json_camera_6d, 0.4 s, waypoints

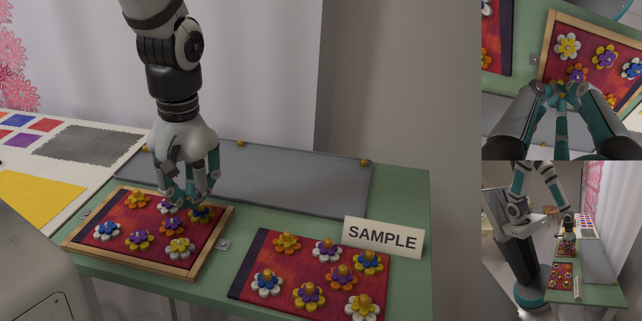R -83 59 709, 3 84 53, -55 -43 72, 9, tips 0 -12 146, 12 -4 147, 8 10 146, -8 10 147, -12 -4 147. Base. Camera 491, -3 -85 -53
{"arm": {"position": [-0.083, 0.059, 0.709], "rotation": [-0.833, 0.319, -0.452, -0.552, -0.429, 0.715], "gripper": 0.009, "thumb": [0.000, -0.012, 0.146], "index": [0.012, -0.004, 0.147], "middle": [0.008, 0.010, 0.146], "ring": [-0.008, 0.010, 0.147], "little": [-0.012, -0.004, 0.147]}, "base": [0.000, 0.000, 0.000]}

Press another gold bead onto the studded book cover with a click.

{"arm": {"position": [-0.113, 0.074, 0.703], "rotation": [-0.835, 0.312, -0.453, -0.550, -0.429, 0.717], "gripper": 0.000, "thumb": [0.000, -0.006, 0.142], "index": [-0.001, 0.000, 0.139], "middle": [0.001, 0.001, 0.139], "ring": [0.000, 0.000, 0.139], "little": [0.001, 0.000, 0.140]}, "base": [0.000, 0.000, 0.000]}
